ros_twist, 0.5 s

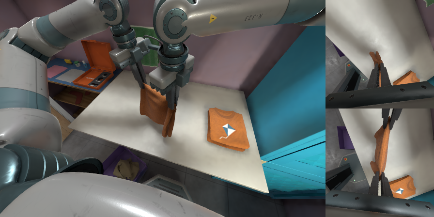R 398 74 266, 10 -4 -99, 90 -43 11, 8. L 474 228 265, 6 -15 -99, 89 -43 13, 7. Base. Head 18 50. Camera 130 26 569, 61 20 -77, 31 -95 0

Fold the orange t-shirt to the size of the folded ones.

right_twist: {linear: {x: -0.001, y: -0.001, z: 0.001}, angular: {x: 0.00, y: 0.00, z: -0.02}}
right_gripper: {position: 0.006}
left_twist: {linear: {x: -0.002, y: -0.003, z: 0.001}, angular: {x: 0.00, y: 0.00, z: 0.00}}
left_gripper: {position: 0.005}
cmd_vel: {linear: {x: 0.003, y: 0.000}, angular: {z: 0.006}}
head: {pan: 0.00, tilt: 0.00}
